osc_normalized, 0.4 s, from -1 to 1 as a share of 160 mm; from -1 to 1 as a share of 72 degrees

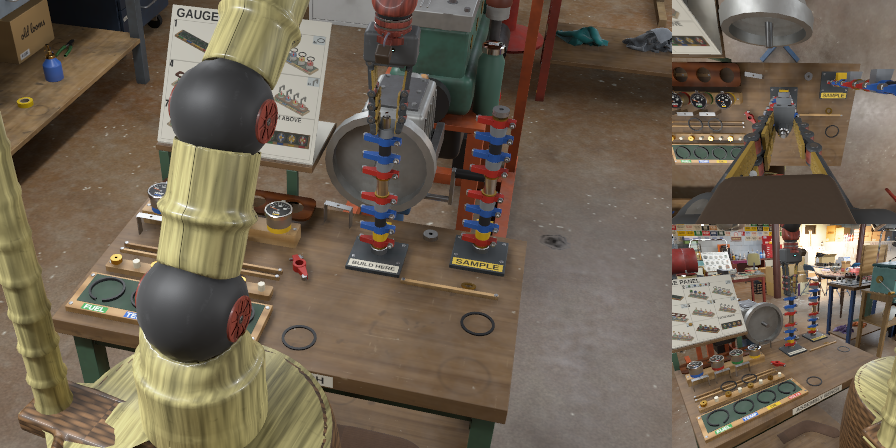R 705 1 1088, 0 0 -100, 20 -98 0, 29. Camera -550 -412 1806, 75 31 -59, 39 -92 2

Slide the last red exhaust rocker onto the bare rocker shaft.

[-0.002, -0.001, 0.002, -0.001, -0.002, 0.000, 0.31]
